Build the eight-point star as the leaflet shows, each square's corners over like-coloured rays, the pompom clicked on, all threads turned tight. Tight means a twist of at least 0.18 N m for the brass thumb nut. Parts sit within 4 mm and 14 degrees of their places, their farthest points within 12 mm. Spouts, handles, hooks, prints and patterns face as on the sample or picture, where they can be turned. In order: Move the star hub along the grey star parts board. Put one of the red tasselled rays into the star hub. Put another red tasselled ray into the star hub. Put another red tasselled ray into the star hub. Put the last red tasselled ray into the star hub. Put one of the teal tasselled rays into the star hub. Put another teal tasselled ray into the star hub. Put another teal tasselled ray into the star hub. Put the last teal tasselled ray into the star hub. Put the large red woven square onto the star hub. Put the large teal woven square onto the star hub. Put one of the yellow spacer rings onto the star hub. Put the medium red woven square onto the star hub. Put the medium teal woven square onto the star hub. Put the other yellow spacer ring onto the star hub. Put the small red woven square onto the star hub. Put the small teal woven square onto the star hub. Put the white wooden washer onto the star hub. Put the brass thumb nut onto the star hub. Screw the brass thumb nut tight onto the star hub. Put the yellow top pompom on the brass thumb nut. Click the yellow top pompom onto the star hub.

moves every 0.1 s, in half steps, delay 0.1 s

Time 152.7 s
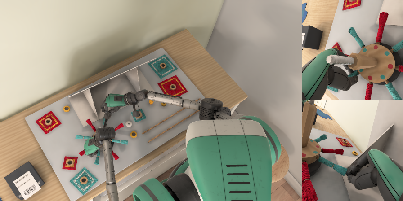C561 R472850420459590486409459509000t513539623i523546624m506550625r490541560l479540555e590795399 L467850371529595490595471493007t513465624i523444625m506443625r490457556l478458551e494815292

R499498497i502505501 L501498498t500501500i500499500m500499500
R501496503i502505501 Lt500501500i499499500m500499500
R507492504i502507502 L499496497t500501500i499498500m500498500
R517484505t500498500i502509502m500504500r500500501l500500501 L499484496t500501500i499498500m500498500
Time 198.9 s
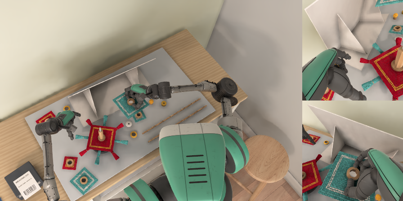C561 R499816415465590473441501580018t517524607i517568608m506545563r490543556l478542551e608804432 L441834394526597496483500402072t515512623i515394624m506456575r490460566l479461559e442803293

R417476430t501510496i502488494
R432484428
R439488426t500508497i501490496
R446494424t500505498i501493497
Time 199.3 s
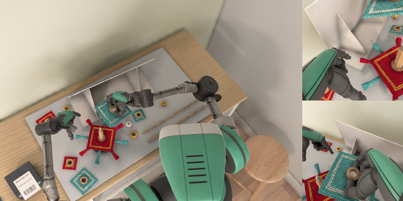C561 R482811401465590473440500580018t517524607i517568608m506545563r490543556l478542551e585800429 L441834394526597496483500402072t515512623i515394624m506456575r490460566l479461559e442803293

R451496424t500504499i501494498
R461504437t500504498e448488473
R472516456
R486524479
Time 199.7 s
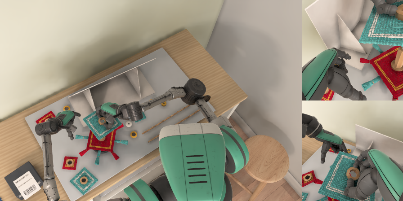C561 R471811387466590473440500580018t517524607i517568608m506545563r490543556l478542551e571797424 L441834394526597496483500402072t515512623i515394624m506456575r490460566l479461559e442803293

R495532490
R501534498
R500534500
R502532501
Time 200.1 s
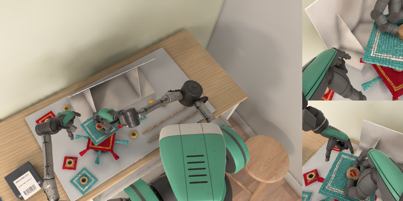C561 R469816384465590473440500580018t517524607i517568608m506545563r490543556l478542551e569799422 L441834394526597496483500402072t515512623i515394624m506456575r490460566l479461559e442803293

R500526500
R503516499
hold
hold
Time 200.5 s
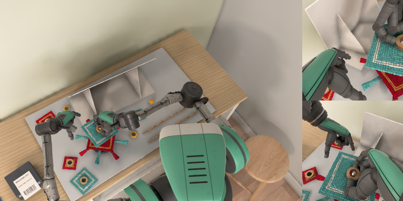C561 R469822384465590473440500580018t517524607i517568608m506545563r490543556l478542551e570803423 L441834394526597496483500402072t515512623i515394624m506456575r490460566l479461559e442803293

R500498500
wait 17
R501504498502502501500
R503510499502504501500
R503516499
